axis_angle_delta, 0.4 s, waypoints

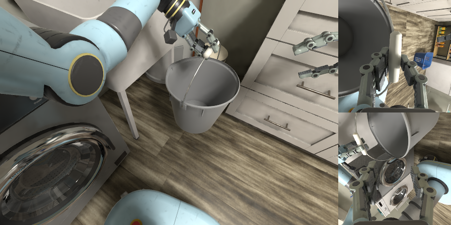R 569 -170 715, -6 77 -63, -26 -63 -74, 56. L 589 54 683, 7 -75 -65, -15 -65 74, 18. Head 21 55. Camera 148 26 955, 53 21 -82, 36 -93 0

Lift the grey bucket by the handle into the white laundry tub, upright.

right position: 0.0 0.0 0.2; rotation: -0.58 -0.76 0.30 0.1
left position: 0.1 0.0 0.3; rotation: -0.43 -0.90 -0.01 0.7; gripper: 0.8
